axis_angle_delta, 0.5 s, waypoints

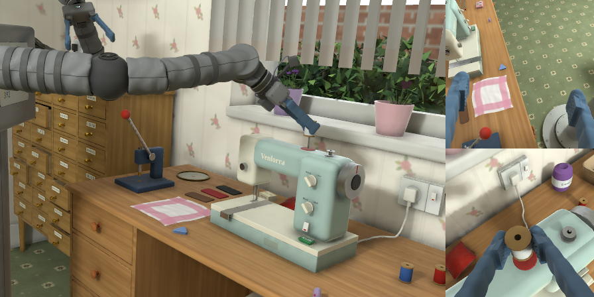R 895 -43 339, 78 18 -60, 23 -97 0, 26. L 236 256 514, 44 -65 -62, -89 -37 -25, 124. Camera 635 -1265 527, 3 98 -21, 100 -1 7

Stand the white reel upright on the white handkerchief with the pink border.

right position: -8.0 4.7 3.1; rotation: 0.02 0.00 1.00 6.7; gripper: 2.0
left position: 0.0 0.0 0.0
